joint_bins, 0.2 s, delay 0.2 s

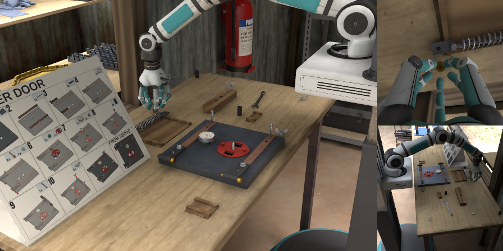R joints -14 65 62 0 53 -10, 724 162 39, 0 -1 -100, 91 41 0, 35, tips 0 -25 146, 24 -8 147, 15 21 146, -15 21 146, -25 -8 146. Torso joints 788. Base. Camera -212 1397 704, 48 -76 -44, -85 -52 -3

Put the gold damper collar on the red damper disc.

128 131 126 128 127 128 48 128 127 129 129 128 129 129 129 129 127 129 129 128 128 129 128 128 128 128
